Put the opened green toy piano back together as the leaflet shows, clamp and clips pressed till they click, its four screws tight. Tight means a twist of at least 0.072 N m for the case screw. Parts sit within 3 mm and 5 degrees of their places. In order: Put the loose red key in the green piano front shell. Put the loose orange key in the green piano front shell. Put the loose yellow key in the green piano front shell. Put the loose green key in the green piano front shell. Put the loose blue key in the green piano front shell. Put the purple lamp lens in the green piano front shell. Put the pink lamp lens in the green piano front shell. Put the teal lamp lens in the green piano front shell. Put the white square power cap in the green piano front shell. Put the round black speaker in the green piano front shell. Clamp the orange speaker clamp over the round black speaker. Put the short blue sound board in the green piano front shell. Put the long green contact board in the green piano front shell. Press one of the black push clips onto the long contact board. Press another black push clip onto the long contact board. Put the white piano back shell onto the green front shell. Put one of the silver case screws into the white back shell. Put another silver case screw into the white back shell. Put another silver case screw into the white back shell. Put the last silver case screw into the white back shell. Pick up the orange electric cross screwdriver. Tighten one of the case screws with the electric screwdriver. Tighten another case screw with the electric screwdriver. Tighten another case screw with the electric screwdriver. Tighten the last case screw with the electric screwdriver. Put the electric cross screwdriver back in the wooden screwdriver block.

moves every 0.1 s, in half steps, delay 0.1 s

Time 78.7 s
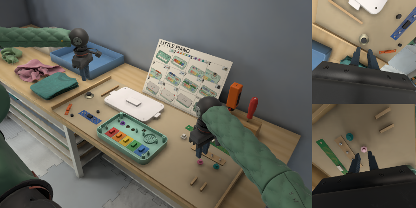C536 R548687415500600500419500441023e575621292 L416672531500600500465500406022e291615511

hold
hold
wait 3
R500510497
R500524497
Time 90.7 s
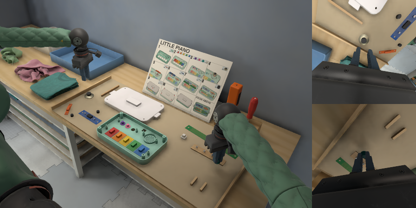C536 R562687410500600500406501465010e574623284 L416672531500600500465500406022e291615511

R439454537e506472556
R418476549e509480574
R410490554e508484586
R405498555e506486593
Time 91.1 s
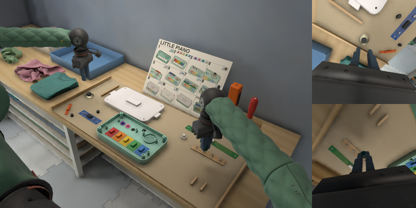C536 R548680418501600500406501465010e575617293 L416672531500600500465500406022e291615511

R404498557e503488598
R404498557e500488601
R407498557e495488602
R404498557e491486606
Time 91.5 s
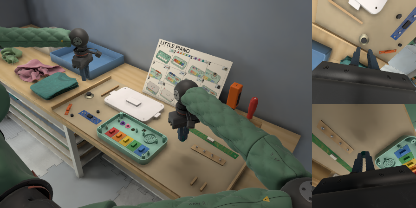C536 R528680431501600500406501465010e575614312 L416672531500600500465500406022e291615511

R405498555e488488603
R407496554e482492608
R404496557e479492608
R408498556e474494607
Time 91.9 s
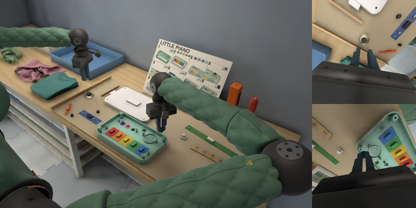C536 R508679444501600500406501465010e573610334 L416672531500600500465500406022e291615511

R407500557e469496608
R410500554e465498604
R414506550e464506599
R436526536e472514577
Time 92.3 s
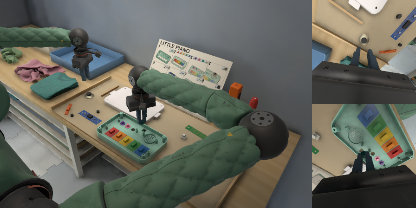C536 R488680457501600500406501465010e566607356 L416672531500600500465500406022e291615511

R456546522
R481544509501500502500
R496534501
R500516497
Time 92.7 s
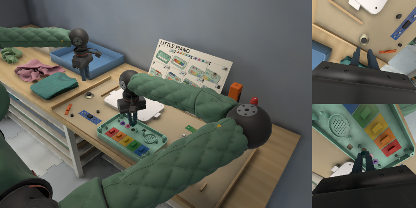C536 R480689461500600500406500465010e562610368 L416672531500600500465500406022e291615511

hold
hold
hold
hold
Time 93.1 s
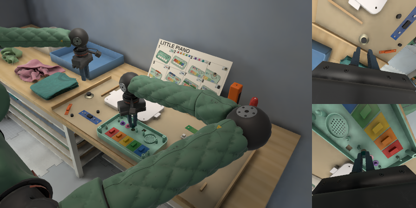C536 R479690461500600500406500465010e562612368 L416672531500600500465500406022e291615511

hold
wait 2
R500504497
R500512497
R500516497
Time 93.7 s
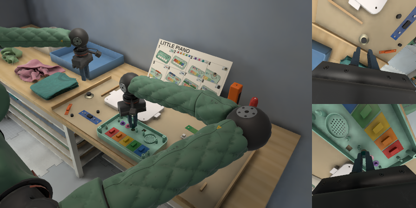C536 R480691461500600500406500465010e562612368 L416672531500600500465500406022e291615511

R500514497
R500512497
R502510499
R502506499
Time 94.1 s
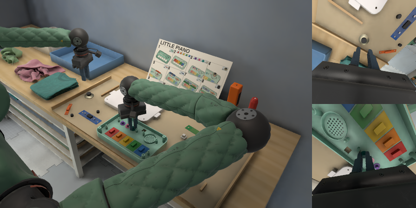C536 R480695461500600500406500465010e562614369 L416672531500600500465500406022e291615511

hold
hold
R499498498500500500510
hold
hold
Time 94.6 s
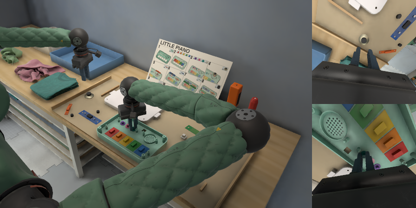C536 R480696461500600500406500465010e562615369 L416672531500600500465500406022e291615511

R500498497
hold
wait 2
R500480497e498490501
R503462497
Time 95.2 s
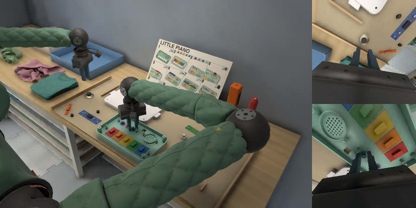C536 R480696461500600500406500465020e562615369 L416672531500600500465500406022e291615511

R512440495500506500500
R525436492500514500500
R545446490500524500500
R562470486500532500500e516488457
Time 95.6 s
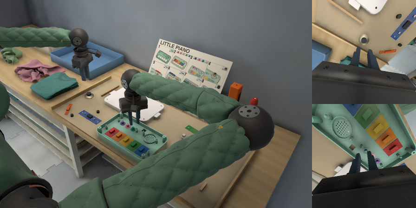C536 R483684461500600500404500471020e564608363 L416672531500600500465500406022e291615511

R571486484500536500500
R571494484500538500500
R571498484500540500500
R571496484500538500500
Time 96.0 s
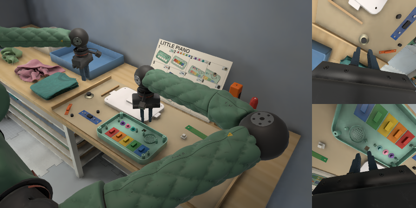C536 R497681458500600500400500495020e567607355 L416672531500600500465500406022e291615511

R572496485500538500500e514504459
R572498485502538499503e511502464
R571498484502538499500e510504465
R571498484500538500500e509508468
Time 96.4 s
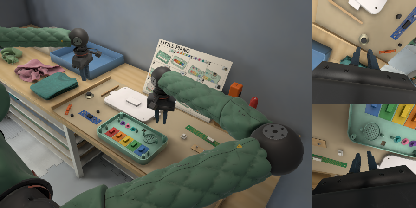C536 R512681455500600500403500524020e570608344 L416672531500600500465500406022e291615511

R572498485500538500500e508508472
R572498485500538500500
R562506486500534500500
R551514488500528500500
